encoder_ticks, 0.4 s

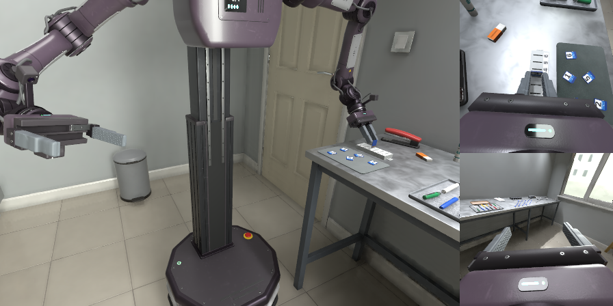R joints -52 39 41 99 -42 50 -169, 356 -423 265, 80 59 -7, 59 -77 24, 110. L joints 26 84 -128 79 57 2 -85, 218 568 50, 69 -3 -72, -5 -100 0, 23. Torso joints 855. Base. Camera 794 -415 417, -80 45 -40, 49 87 1
1454,2486,2511,3170,1570,2619,120,110,2339,3005,588,2945,2694,2076,1084,23,855,0,0,2048

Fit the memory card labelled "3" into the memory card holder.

1454,2486,2511,3170,1570,2619,120,110,2333,2998,587,2940,2699,2067,1090,0,855,0,0,2048
